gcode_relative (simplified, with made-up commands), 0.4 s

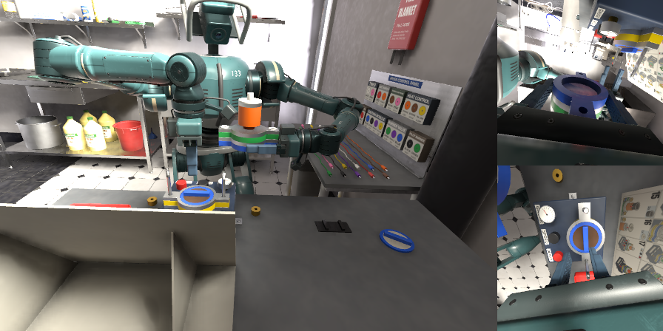R 461 -132 997, -1 0 -100, 99 -14 -1, 34. L 401 30 1024, -30 -95 -4, 95 -30 -1, 94. Base. Camera 968 -172 1253, -84 30 -45, 31 95 5

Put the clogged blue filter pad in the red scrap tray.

T1 G91 G1 X10.9 Y3.1 Z-1.6 A-0.2 B-0.3 C-6.7 S33.8
T2 G91 G1 X0.0 Y0.0 Z0.0 A0.0 B0.0 C0.0 S83.9
